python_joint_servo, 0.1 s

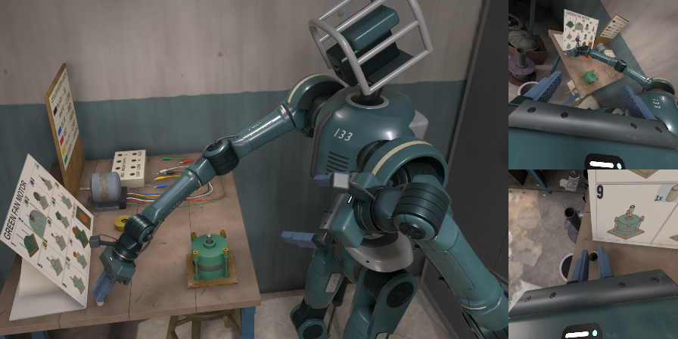R joints 66 4 -85 31 -124 35 28, 719 -84 34, 62 13 -78, 21 -98 0, 17. L joints 14 74 37 107 -47 90 -2, 346 343 505, 39 -81 -43, -72 -56 40, 110. Torso joints 498. Base. Camera 653 940 973, -29 -81 -51, -94 34 0
right.servo_j([1.151, 0.068, -1.485, 0.540, -2.158, 0.604, 0.486])
right.gripper.move(0.017)
left.servo_j([0.236, 1.294, 0.651, 1.871, -0.829, 1.578, -0.035])
left.gripper.move(0.110)
torso.move(0.498)
base.move(0.000, 0.000, 0.000)

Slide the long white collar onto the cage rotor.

right.servo_j([1.167, 0.119, -1.492, 0.641, -2.178, 0.639, 0.526])
right.gripper.move(0.009)
left.servo_j([0.236, 1.295, 0.652, 1.872, -0.829, 1.577, -0.033])
